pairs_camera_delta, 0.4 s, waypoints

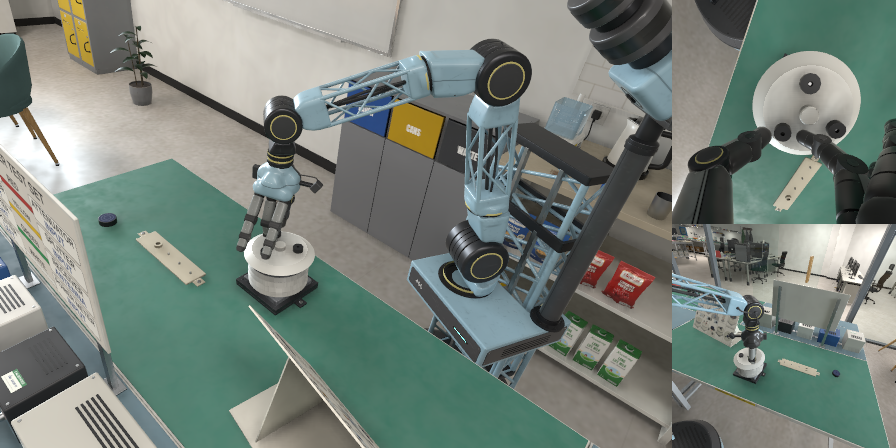R -146 5 1129, -12 82 57, -31 51 -80, 33, tips 0 -29 176, 30 125 157, 0 27 178, -30 125 157. Base. Camera 826, 12 -81 -57

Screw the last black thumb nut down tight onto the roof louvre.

position x=-1 y=+9 z=+7 rotation rx=+0.0 ry=+0.2 rz=+0.1 grip=-1 thumb thumb_x=+0 thumb_y=+0 thumb_z=-1 index index_x=+0 index_y=+0 index_z=+0 middle middle_x=+0 middle_y=-1 middle_z=+0 ring ring_x=+0 ring_y=+0 ring_z=+0 | base forward=+0 left=+0 turn_left=+0.0
